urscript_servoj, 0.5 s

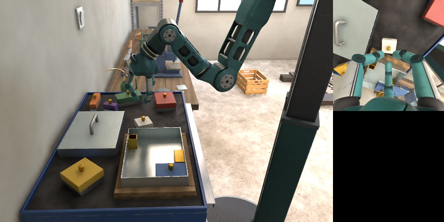R joints -43 14 124 -11 -95 -166, 385 259 1090, 5 6 -100, -91 -41 -7, 25, tips 0 -21 153, 18 10 152, -18 10 152. Torso joints 832. Base. Camera -38 927 1485, 39 -78 -49, -89 -45 0
servoj([-0.7454, 0.2458, 2.1588, -0.1917, -1.6605, -2.9040])
rq_move(212)
set_thumb([0.000, -0.021, 0.153])
set_index([0.018, 0.010, 0.152])
set_middle([-0.018, 0.010, 0.152])
set_torso([0.832])
set_base([0.000, 0.000, 0.0000])

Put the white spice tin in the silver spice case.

servoj([-0.7423, 0.2476, 2.1542, -0.1891, -1.6582, -2.9051])
set_index([0.017, 0.010, 0.153])
set_middle([-0.018, 0.011, 0.153])
set_base([0.000, 0.000, -0.0001])
